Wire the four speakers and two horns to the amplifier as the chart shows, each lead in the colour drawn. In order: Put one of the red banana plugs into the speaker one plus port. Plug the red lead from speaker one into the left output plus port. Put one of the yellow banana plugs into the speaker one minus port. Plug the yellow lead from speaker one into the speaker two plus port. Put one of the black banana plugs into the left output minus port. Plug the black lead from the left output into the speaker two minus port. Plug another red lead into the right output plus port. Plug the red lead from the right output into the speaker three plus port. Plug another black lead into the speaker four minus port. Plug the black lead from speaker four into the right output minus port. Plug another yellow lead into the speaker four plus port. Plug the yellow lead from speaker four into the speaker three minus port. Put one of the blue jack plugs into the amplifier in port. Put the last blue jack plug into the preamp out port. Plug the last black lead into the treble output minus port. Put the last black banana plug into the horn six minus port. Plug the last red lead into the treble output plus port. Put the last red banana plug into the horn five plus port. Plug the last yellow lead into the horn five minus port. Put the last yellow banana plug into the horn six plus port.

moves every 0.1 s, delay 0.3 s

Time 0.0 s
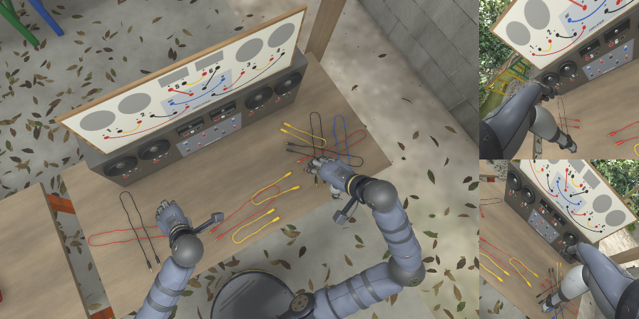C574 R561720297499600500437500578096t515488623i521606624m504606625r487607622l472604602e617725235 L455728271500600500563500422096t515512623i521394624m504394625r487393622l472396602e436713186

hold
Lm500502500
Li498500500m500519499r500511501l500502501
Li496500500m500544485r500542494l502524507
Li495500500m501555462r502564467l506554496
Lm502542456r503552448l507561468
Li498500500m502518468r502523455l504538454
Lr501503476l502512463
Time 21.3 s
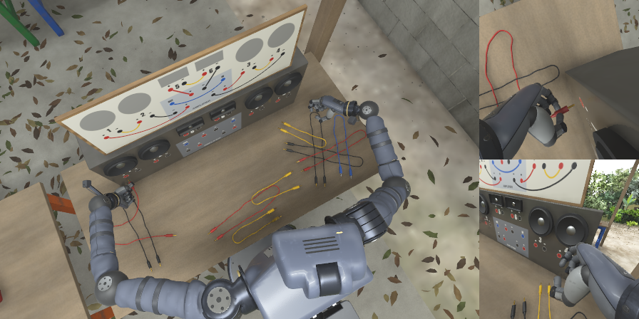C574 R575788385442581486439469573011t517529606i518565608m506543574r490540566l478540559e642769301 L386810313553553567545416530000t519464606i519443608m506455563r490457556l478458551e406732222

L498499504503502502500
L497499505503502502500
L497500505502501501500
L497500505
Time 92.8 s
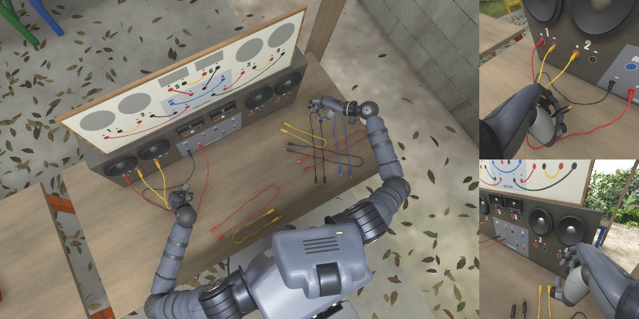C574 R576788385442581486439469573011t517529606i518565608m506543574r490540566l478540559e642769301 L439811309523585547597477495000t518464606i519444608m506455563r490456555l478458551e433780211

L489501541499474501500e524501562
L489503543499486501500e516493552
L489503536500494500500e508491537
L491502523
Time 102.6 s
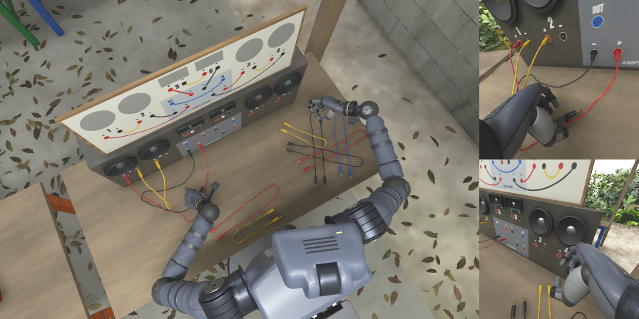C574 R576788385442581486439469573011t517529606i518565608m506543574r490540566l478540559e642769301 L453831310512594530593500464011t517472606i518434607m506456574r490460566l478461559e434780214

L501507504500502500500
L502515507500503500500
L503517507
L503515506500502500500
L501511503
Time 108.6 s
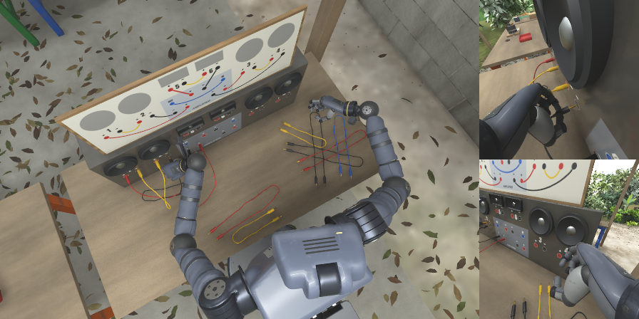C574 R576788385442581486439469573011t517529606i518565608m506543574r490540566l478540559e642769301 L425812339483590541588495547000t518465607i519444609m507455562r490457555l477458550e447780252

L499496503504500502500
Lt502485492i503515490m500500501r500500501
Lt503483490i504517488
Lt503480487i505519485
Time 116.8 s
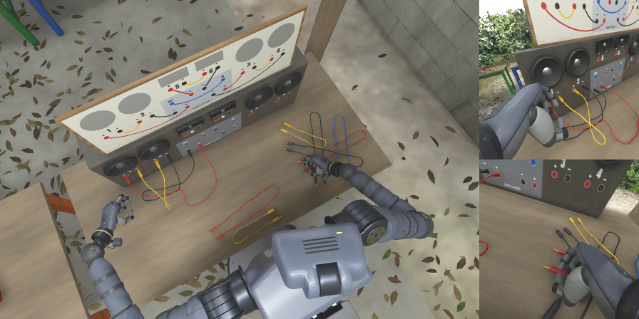C574 R578840339463591483458500591000t517536606i519556607m506543565r490541558l478541553e654765269 L394788289544581540526531409012t517472606i517434608m507456574r490460566l479461560e423759184

R495483504491512497500
R495479508485517496500m500501499r499502499
R496477513479519496500
R496477516474519497500
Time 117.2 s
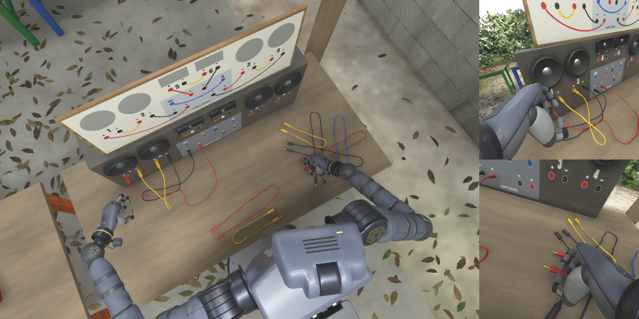C574 R576834339463591481468507594000t517536605i519556607m506544563r490541556l478542551e651769265 L394788289544581540526531409012t517472606i517434608m507456574r490460566l479461560e423759184

R495478518472519498500
R493479519471519500500
R490479519471520502500
R483481518474521504500
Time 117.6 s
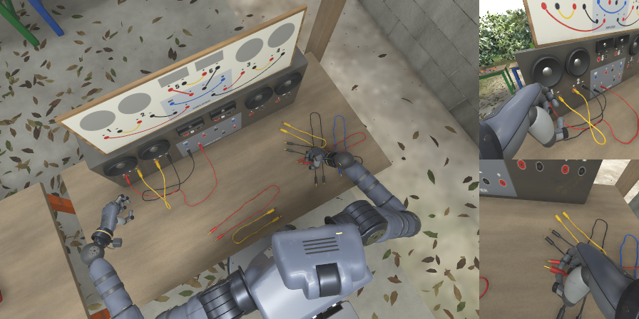C574 R574824345458582461496541591000t517536605i519556607m506545563r489543556l478542551e646774278 L394788289543581540526531409012t517472606i517434608m507456574r490460566l479461560e423759184

R473484517477523505500
R463490515484524504500
R453496512493523502500
R447502507501522499500
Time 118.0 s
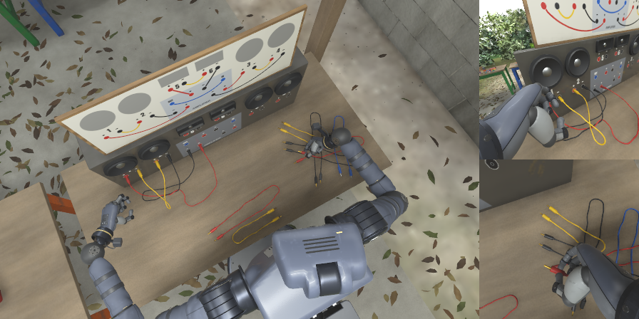C574 R568816352442563449515570569000t517536605i519556607m506545563r489543556l478542551e636778294 L394788289543581540526531409012t517472606i517434608m507456574r490460566l479461560e423759184

R445506504506520496500
R445508502509519493500
R446510501510518491500
R446511502510518490500
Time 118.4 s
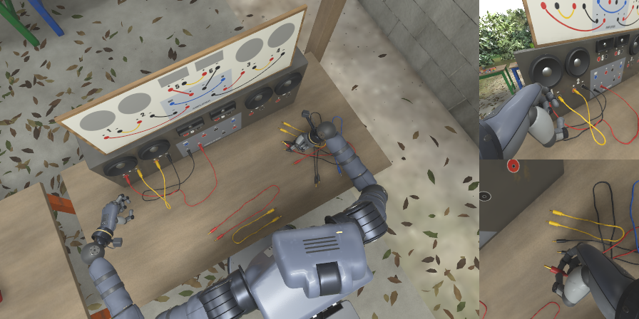C574 R547815357426558466535576555000t517536605i519556607m506545563r489543556l478542551e621786297 L394788289543581540526531409012t517472606i517434608m507456574r490460566l479461560e423759184

R446513504509518489500
R446512509507520490500
R447511514505522493500e438498513
R453510521502518496500e453487527
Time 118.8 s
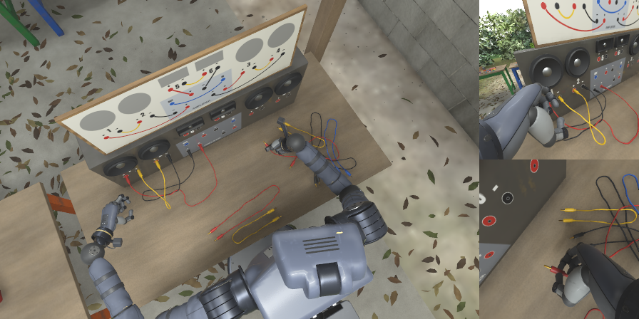C574 R523820359430571494558562552000t517536605i519556607m506545563r489543556l478542551e599793299 L394788289543581540526531409012t517472606i517434608m507456574r490460566l479461560e423759184

R463508528501511499500e465481530
R476505527500505501500e475484521
R487503518e484490511
R495502510e492495505
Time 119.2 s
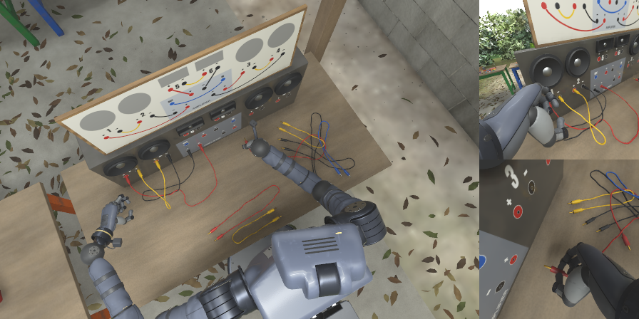C574 R500825369438577517576554536000t517536605i519556607m506545563r489543556l478542551e577789308 L393788289544581540526531409012t517472606i517434608m507456574r490460566l479461560e423759184

R498500504e497498502
R500500500500501500500e500500501
Re500501500
hold
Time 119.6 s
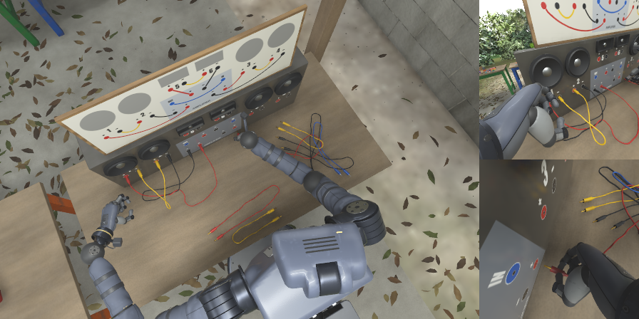C574 R496826374438576518576554535000t517536605i519556607m506545563r489543556l478542551e572786311 L394788289544581540526531409012t517472606i517434608m507456574r490460566l479461560e423759184

hold
hold
R499500501500499500500
R498500503501498501500
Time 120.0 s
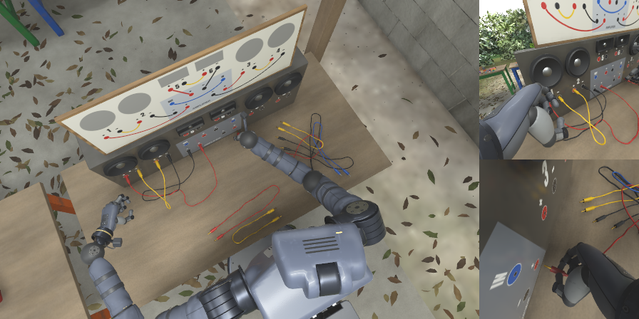C574 R496826374438576518577554534000t517536605i519556607m506545563r489543556l478542551e572786311 L394788289544581540526531409012t517472606i517434608m507456574r490460566l479461560e423759184

R497500505501498501500
R497500505501498500500
R497499505
R497499505
R497499505
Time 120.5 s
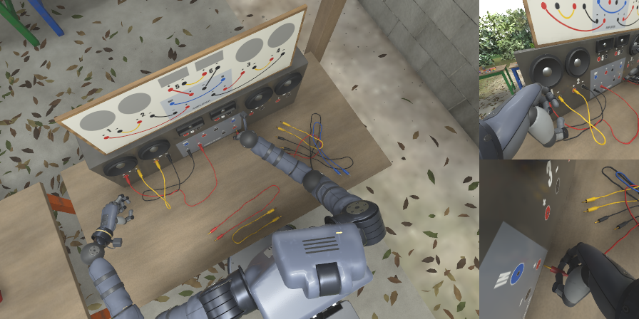C574 R495826376437575517575554537000t517536605i519556607m506545563r489543556l478542551e572785312 L394788289544581540526531409012t517472606i517434608m507456574r490460566l479461560e423759184

R498500505501501501500
R499499505502502501500
R499497505503502502500
R499496504503502502500
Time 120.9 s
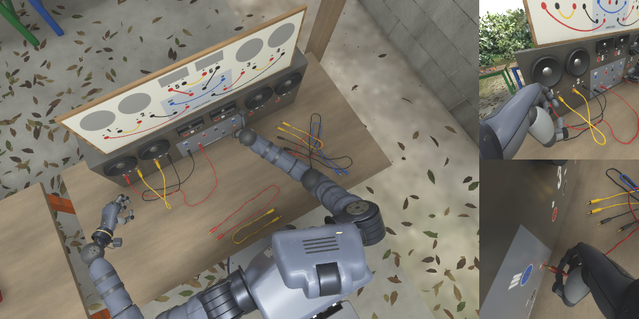C574 R494826378437575518575554538000t517536605i519556607m506545563r489543556l478542551e571784313 L394788289544581540526531409012t517472606i517434608m507456574r490460566l479461560e423759184

hold
R500500500500500500500t506523483
R500500500499499499500
hold
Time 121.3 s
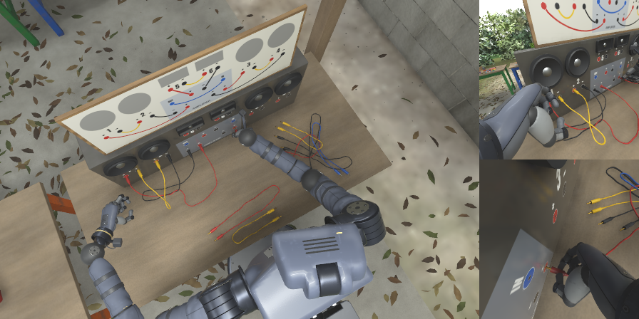C574 R494826379436573522575555537000t516536606i519556608m506545563r489543556l478542551e571785313 L394788289544581540526531409012t517472606i517434608m507456574r490460566l479461560e423759184

hold
hold
hold
R499499501
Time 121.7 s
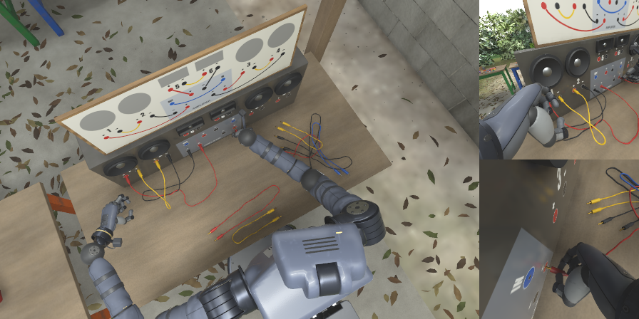C574 R494826379436574520575554537000t517536606i519556608m506545563r489543556l478542551e571785313 L394788289544581540526531409012t517472606i517434608m507456574r490460566l479461560e423759184

R498496504501502501500t507527479i507475479
R497494507503505502500t507528478i507474478
R496494509504506502500
R495496510503506501500i507473477
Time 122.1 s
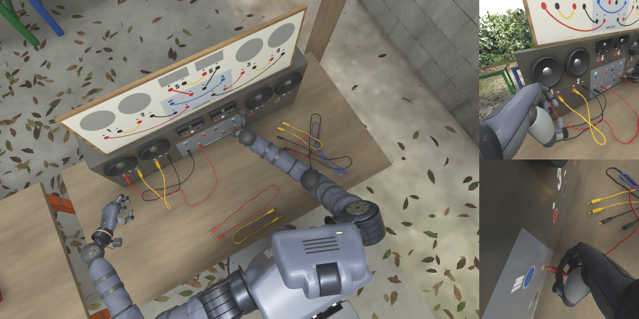C574 R494826379436574522576555536000t517536605i519556608m506545563r489543556l478542551e570785313 L394788289544581540526531409012t517472606i517434608m507456574r490460566l479461560e423759184

R495496510501505500500t505529477i507471475
R494497512500504500500
R494498512500502500500
R495498512500501500500
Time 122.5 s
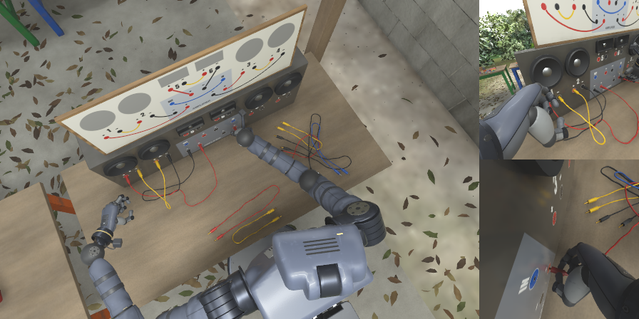C574 R493824381438573528578554531000t516538605i518558608m506545563r489543556l478542551e567784312 L394787289543581540526531409012t517472606i517434608m507456574r490460566l479461560e423759184

hold
hold
hold
hold
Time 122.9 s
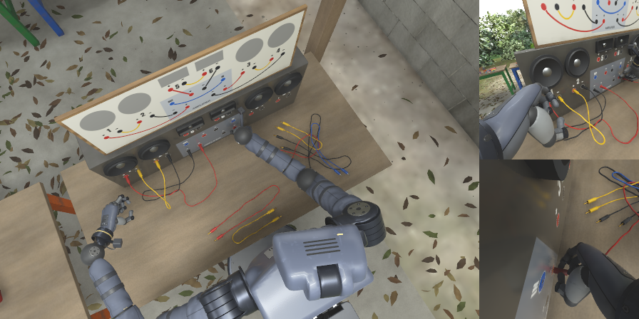C574 R492824383438573529579554530000t513538605i518558608m506545563r489543556l478542551e565782314 L394788289543581540526531409012t517472606i517434608m507456574r490460566l479461560e423759184

hold
Rt509527478i507470475
R498498504500498500500t508524483i506473479m500500501r500500501l500500501
R499498502500497500500t506512493i503486490m500499505r501498503
R499499500500497500500t505496500i500502498m500499507r501497506l501498505
R499499499500497500500t504490503i499508500m500497509r500498505l501498507
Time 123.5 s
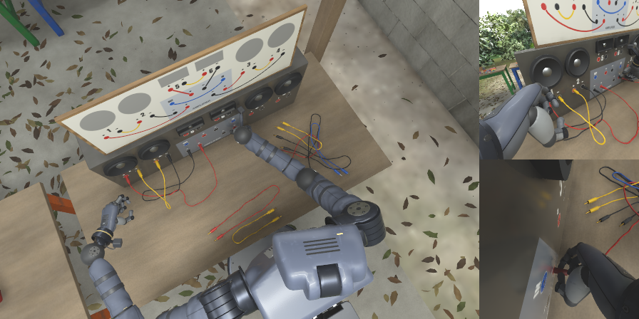C574 R492824383438573528578554531000t513538605i518558608m506545563r490543556l478542551e565782314 L394788289544581540526531409012t517472606i517434608m507456574r490460566l479461560e423759184

R500499499t504489503i499509500m500498505r500499505l501498506
R501499498t501492502m500499504r500500504l500499504
R506496495t500498500i499502500m500501502r500500505l500500502
R513492492500498500500i500499500m500501502r500500505
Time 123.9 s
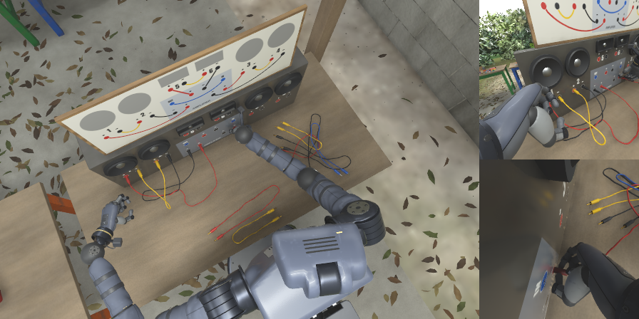C574 R492824382437573526577554533008t517530607i518565608m506542572r490540562l479539558e566783314 L394788289544581540526531409012t517472606i517434608m507456574r490460566l479461560e423759184

R524488487500491499500r500500503
R533485484501483497500t500501499r499500500e544508500
R537487484503475497500r500500499e556504502
R538491486504469498500
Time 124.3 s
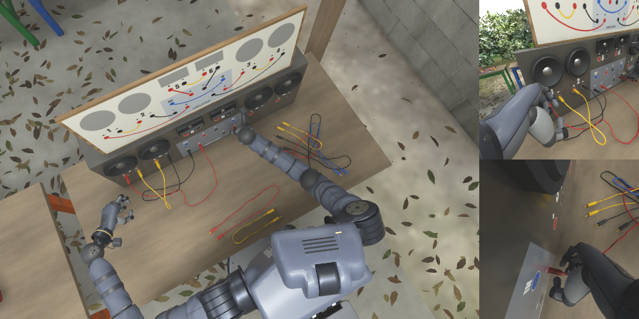C574 R497821379436574523576554538012t518528607i517566608m506543574r490540568l478539560e573785312 L393788289544581540526531409012t517472606i517434608m507456574r490460566l479461560e423759184

R539495488504466499500r500500499
R540498490504466500500
R540500491504467501500
R539502491504468502500
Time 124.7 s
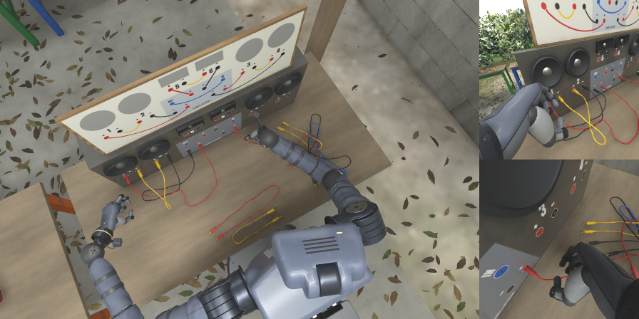C574 R516817371435576496550547572011t518529606i518566608m506543574r490540566l478539559e598786313 L394788289544581540526531409012t517472606i517434608m507456574r490460566l479461560e423759184

R537503491504468501500
R535504491505468500500e545472501
R532504490506469500500
R529505489507470500500
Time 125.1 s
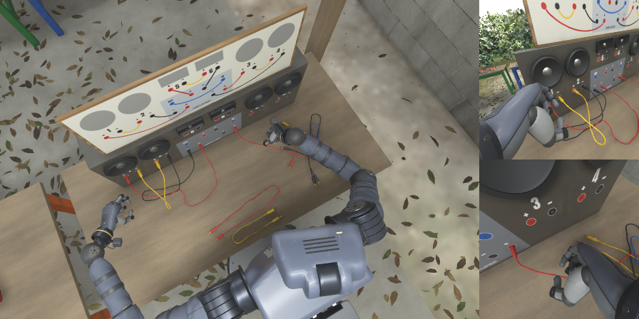C574 R530817366440576473515543589011t518529606i518566608m506543574r490540566l478539559e623778311 L394788289544581540526531409012t517472606i517434608m507456574r490460566l479461560e423759184

R526505489509470500500
R524506488510470500500
R521506488511471500500
R519506488511472501500
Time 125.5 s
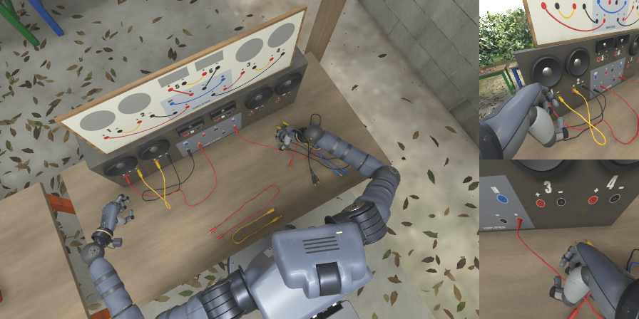C574 R545820361459581458469531590011t518529606i518566608m506543574r490540566l478539559e637767311 L394788289544581540526531409012t517472606i517434608m507456574r490460566l479461560e423759184

R516506489511472502500
R514507490510473503500
R512508491510474504500
R511508493509474505500
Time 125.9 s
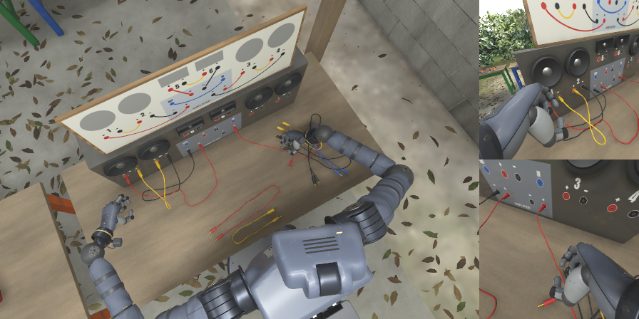C574 R554823356475587458434517573011t518529606i518566608m506543574r490540566l478539559e643760310 L394788289544581540526531409012t517472606i517434608m507456574r490460566l479461560e423759184

R510509494507474506500
R508509495505477505500
R506510497503484504500
R504511498502490502500
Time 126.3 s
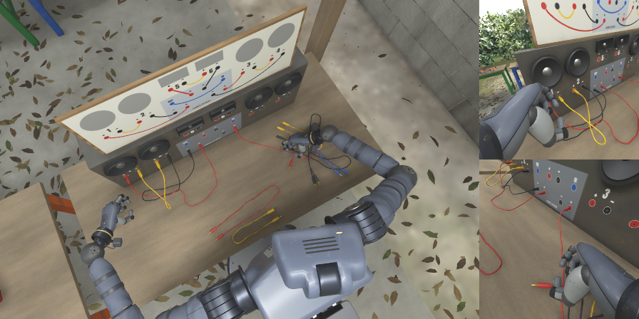C574 R559827353484591461411503545011t518529606i518566608m506543574r490540566l478539559e643761309 L394788289544581540526531409012t517472606i517434608m507456574r490460566l479461560e423759184

R502507499
R501502499
R501500500500500500500
hold
